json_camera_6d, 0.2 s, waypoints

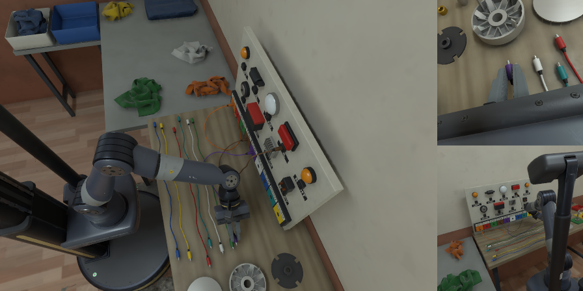R 57 316 827, 14 96 26, -97 18 -15, 12. Base. Camera 925, 4 -52 -86
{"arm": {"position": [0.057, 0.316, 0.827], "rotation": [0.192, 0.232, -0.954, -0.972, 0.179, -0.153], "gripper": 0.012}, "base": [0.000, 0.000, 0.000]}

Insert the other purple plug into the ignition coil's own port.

{"arm": {"position": [0.028, 0.292, 0.789], "rotation": [0.276, 0.213, -0.937, -0.935, 0.285, -0.211], "gripper": 0.000}, "base": [0.000, 0.000, 0.000]}
